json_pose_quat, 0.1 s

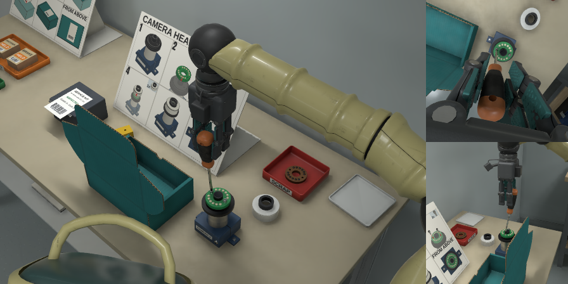R 599 218 1066, 0 0 -100, -4 -100 0, 32. Camera -58 -207 1832, 60 39 -70, 54 -84 1
{"arm": {"position": [0.599, 0.218, 1.066], "rotation": [0.002, -1.000, 0.021, 0.001], "gripper": 0.032}}

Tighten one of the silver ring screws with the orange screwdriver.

{"arm": {"position": [0.599, 0.218, 1.063], "rotation": [-0.004, -0.966, 0.258, 0.002], "gripper": 0.023}}
